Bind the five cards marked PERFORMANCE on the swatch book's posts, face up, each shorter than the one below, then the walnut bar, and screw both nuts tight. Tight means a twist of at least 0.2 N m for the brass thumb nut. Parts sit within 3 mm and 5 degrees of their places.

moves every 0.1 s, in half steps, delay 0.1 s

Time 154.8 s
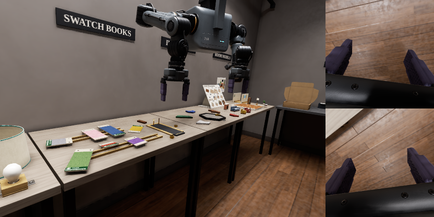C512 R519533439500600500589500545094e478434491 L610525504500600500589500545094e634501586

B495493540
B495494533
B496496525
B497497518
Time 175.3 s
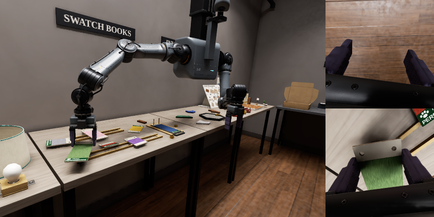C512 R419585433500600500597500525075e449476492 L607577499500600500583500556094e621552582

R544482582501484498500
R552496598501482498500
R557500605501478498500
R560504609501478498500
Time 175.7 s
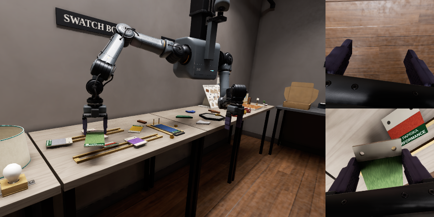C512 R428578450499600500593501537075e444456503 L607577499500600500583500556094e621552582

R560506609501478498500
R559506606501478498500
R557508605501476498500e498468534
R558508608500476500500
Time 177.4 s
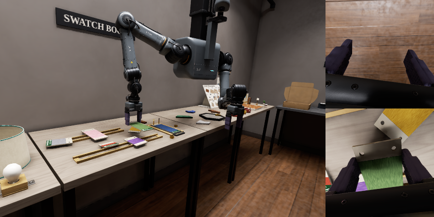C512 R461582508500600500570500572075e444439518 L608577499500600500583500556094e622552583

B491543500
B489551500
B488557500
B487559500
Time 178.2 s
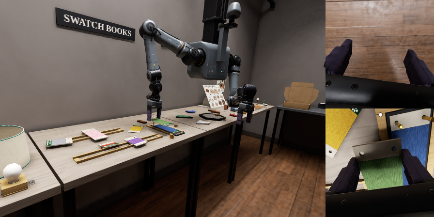C512 R494582543500600500570500572075e479439554 L641577534500600500583500556094e656552619

B493530500
B496517499
hold
hold
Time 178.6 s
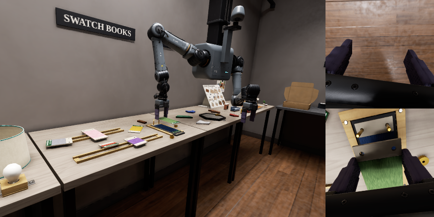C512 R502583552500600500570500572075e485439560 L650577543500600500583500555094e663552626

hold
hold
hold
hold
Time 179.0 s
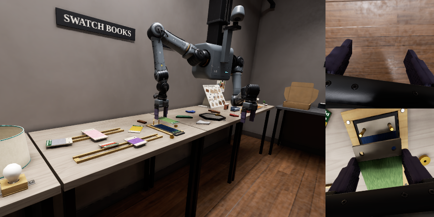C512 R501582551500600500570500571075e485439560 L649577541500600500583500555094e662552625

hold
R491502509
R483506519500498500500
R480508520499498497500
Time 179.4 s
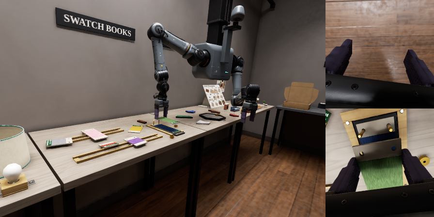C512 R501582552500600500570500572075e485439560 L649577542500600500583500555094e662552625

R481508518
R489506510
R497506503
R500506500
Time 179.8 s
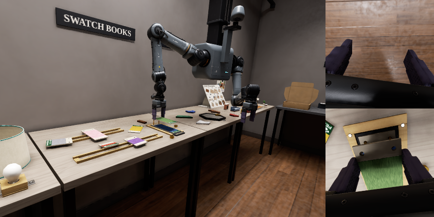C512 R497584556501600500569499572075e484440560 L649577542500600500583500555094e663552625

R500508500
R500514500
R500520500
R502526501
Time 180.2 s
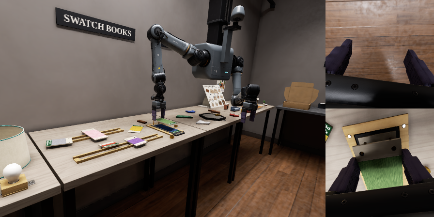C512 R497587556501600500569500572075e484443558 L649577542500600500583500555094e663552625

R502532501
R500532500
R500526500
R500520500
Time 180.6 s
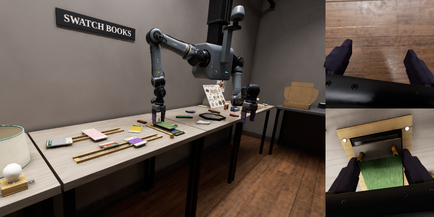C512 R497594556501600500569499572075e483450555 L649577542500600500583500555094e663552625

R500514500
hold
hold
R500502500500498500511
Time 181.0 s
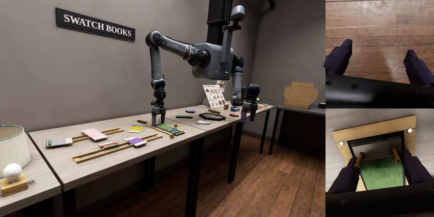C512 R497596555501600500569500572075e483452554 L649577542500600500583500555094e663552625

hold
hold
hold
hold
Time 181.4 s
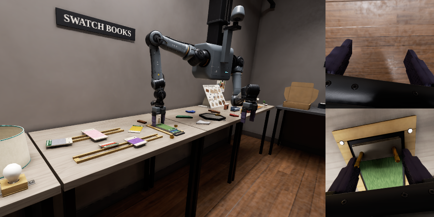C512 R497596556501600499569500573086e483452554 L649577542500600500583500555094e663552625

hold
R499496502
R499480502
R498460499
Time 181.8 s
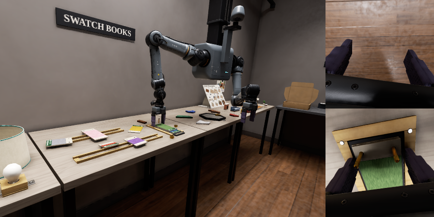C512 R497594556501600500569500573086e483450554 L649577542500600500583500555094e663552625

R495434496502496501500
R491418491502484501500
R475438478500454500500e517438530
R458470461500424500500e513470506
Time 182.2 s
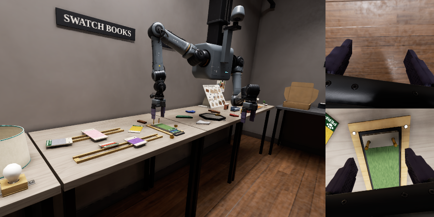C512 R494580553500600500555500583086e486435561 L649577542500600500583500555094e663552625

R451492453500408500500
R448504454500406500500
R448510454500406500500
R448512454500406500500
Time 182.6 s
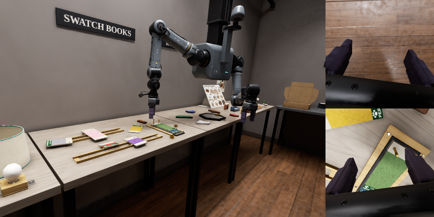C512 R483580543500600500487500599086e488435556 L649577542500600500583500555094e663552625

R448514454500406500500
R451518453498406499500
R451520453498406499500
R450520455500408500500
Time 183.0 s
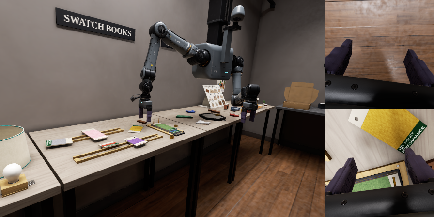C512 R472584533501600500425500566086e489441549 L649577542500600500583500555094e663552625

R451520458499412502500
R456520462499422502500
R469516472500442500500
R480510480498462499500
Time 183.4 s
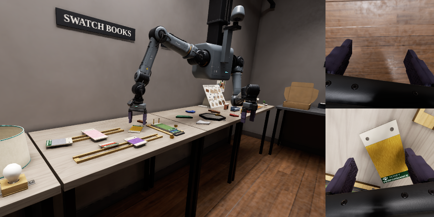C512 R462588525500600501401500514086e489448543 L649577542500600500583500555094e663552625

R489504491500480500500
hold
hold
hold
R500518500
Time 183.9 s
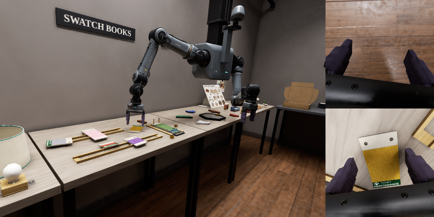C512 R461588524500600501400500505086e489449543 L649577542500600500583500555094e663552625

R500534500499500502500
R500540500
R498536499
R500530500
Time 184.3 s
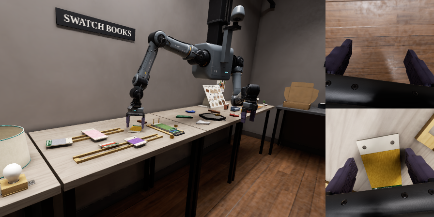C512 R461594524500600500400500505086e488455542 L649577542500600500583500555094e662552625

R500522500
R500512500
hold
hold
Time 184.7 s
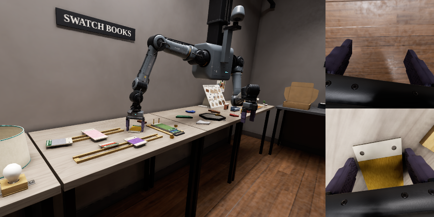C512 R461599524500600500400500505086e488459541 L649577542500600500583500555094e662552625

R500500500500502500478
hold
hold
hold
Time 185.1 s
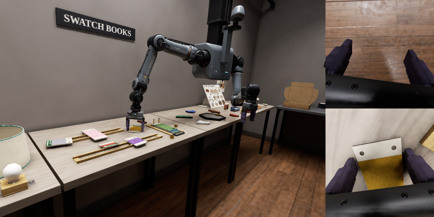C512 R461599524500600500400500506086e488459541 L649577542500600500583500555094e662552625

hold
hold
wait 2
R500490500
R500468500
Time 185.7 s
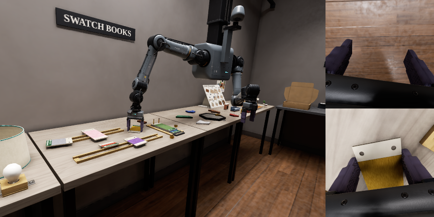C512 R461599524500600500400500506075e488459541 L649577542500600500583500555094e663552625

R500438500
R502410501500502500500e512416523
R514412508498522499500
R533440524499554497500
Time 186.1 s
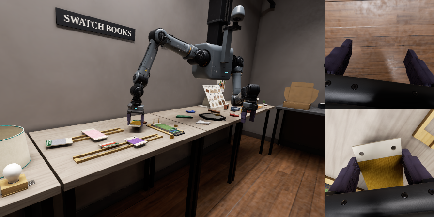C512 R461584524499600499400499509075e490443545 L649577542500600500583500555094e662552625

R548470535501574498500
R552490535501582498500
R550500534501584498500
R550502534501584498500
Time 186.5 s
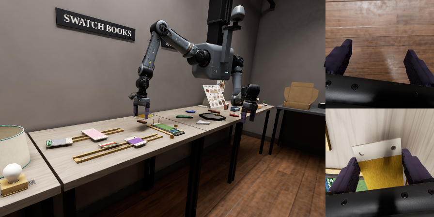C512 R472578531500600499421500561075e490436552 L649577542500600500583500555094e663552625

R552502535500582500500
R552502535502582501500
R552502535501584498500
R552502535501584498500
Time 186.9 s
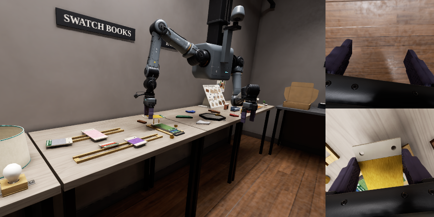C512 R482578538500600500465500594075e489435555 L649577542500600500583500555094e662552625

R552504535500584500500
R552504535500584500500
R549504533501580498500
R546502530501572498500
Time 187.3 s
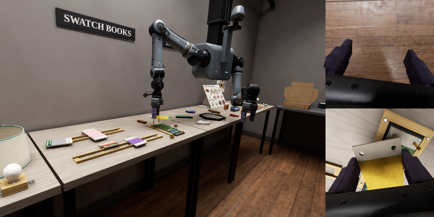C512 R495579546500600500536500593075e486435560 L649577542500600500583500555094e662552625

R538504524500558500500e491510511
R524508515500538500500
R512512508500520500500
R503514503500508500500
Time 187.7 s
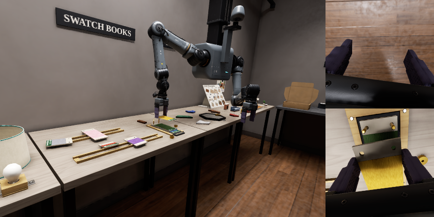C512 R502580550500600500567500574075e485437562 L649577542500600500583500555094e662552625

R500512500
hold
R500502500
hold
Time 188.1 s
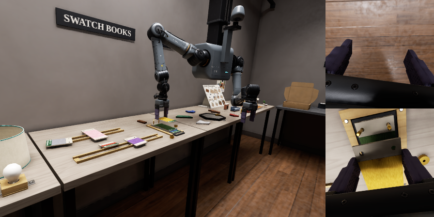C512 R502582551500600500570500572075e484439560 L649577542500600500583500555094e663552625

hold
R490502508
R481506518
R476506520501502498500
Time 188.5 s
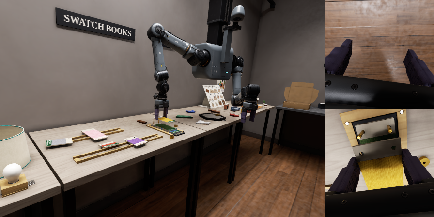C512 R501583552500600500570500572075e484440560 L649577542500600500583500555094e663552625

R478506519
R488506512
R497506503
R501506498
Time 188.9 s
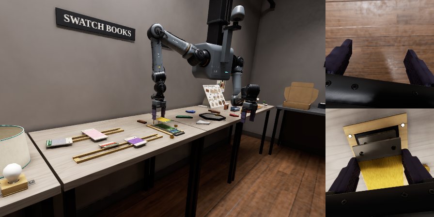C512 R497585555501600500570500571075e484440560 L649577542500600500583500555094e662552625

R501510498
R500514500
R500518500
R500522500
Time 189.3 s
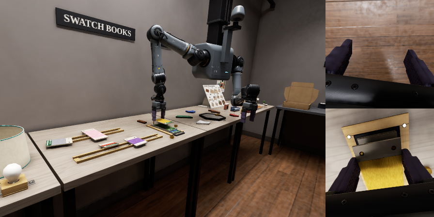C512 R497588555501600500570499571075e484443558 L649577542500600500583500555094e663552625

R500526500
R500526500
R500524500
R500518500
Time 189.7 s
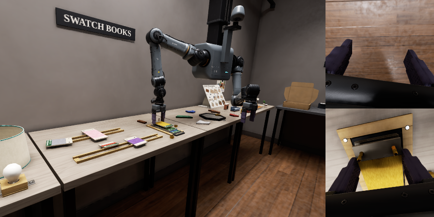C512 R497593555501600500570499571075e483448556 L649577542500600500583500555094e663552625

R500512500
hold
hold
hold
R499502502500500500511
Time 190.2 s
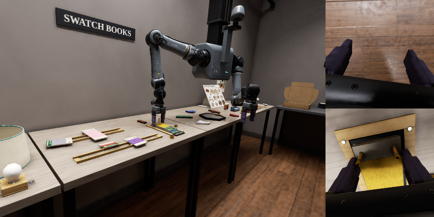C512 R497595555501600500570500571075e483450554 L649577542500600500583500555094e663552625

hold
hold
hold
R500496500
R501478498
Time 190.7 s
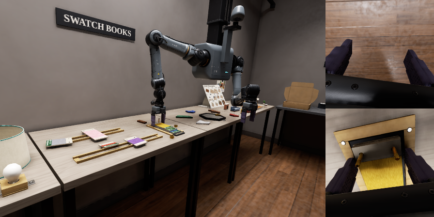C512 R497595555501600500570500571086e483451554 L649577542500600500583500555094e662552625

R499456497500498500500
R493430497500484500500e510430542
R484416491499466502500e520416547
R473442481500436500500e521442521
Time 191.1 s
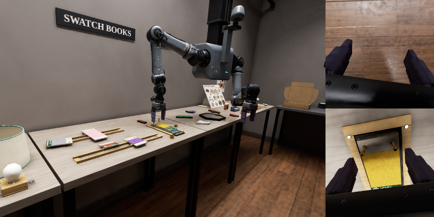C512 R496583555500600500564500577086e485436562 L649577542500600500583500555094e663552625

R465480475500410500500e514476493
R460496473500400500500
R458500472500398500500
R455500473500398500500
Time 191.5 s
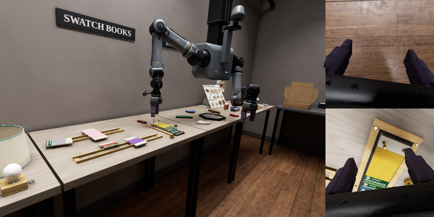C512 R489578550500600500511500599086e488433560 L649577542500600500583500555094e662552625

R454502470500398500500
R454502470500398500500
R457500469500398500500
R455500469498398499500
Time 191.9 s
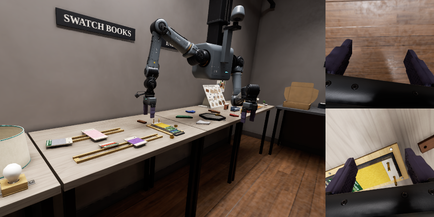C512 R478578543500600500430500572086e490434552 L649577542500600500583500555094e663552625

R452500469498398499500
R451502467500398500500
R451502467500398500500
R450502464498398499500
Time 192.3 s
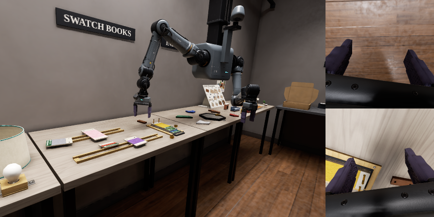C512 R469578537501600500401501511086e492436548 L649577542500600500583500555094e663552625

R448500465498398499500
R447502463498398499500
R445502462498398499500
R442504458498398499500
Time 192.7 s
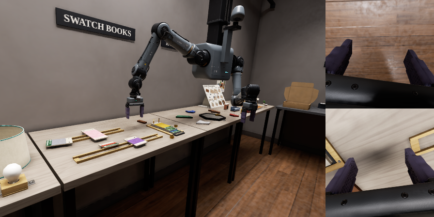C512 R457578529501600500422501438086e493442541 L649577542500600500583500555094e663552625

R437504454498398499500
R430504446498398499500
R424506441498402499500
R424508439498418499500
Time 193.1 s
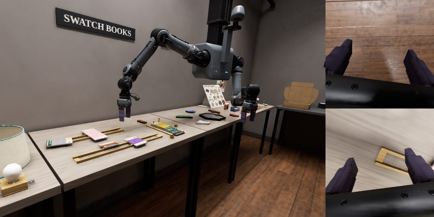C512 R443579519502600501489501401086e492452537 L649577542500600500583500555094e663552625

R426508440498432499500
R436508447498448499500
R452506461498464499500
R472504474498478499500
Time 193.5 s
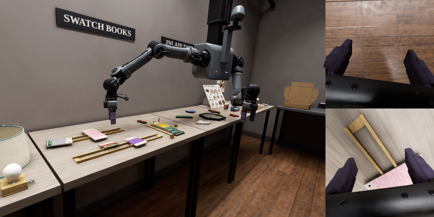C512 R427581506503600502542500409086e488472539 L649577542500600500583500555094e662552625

hold
R497500497
hold
hold
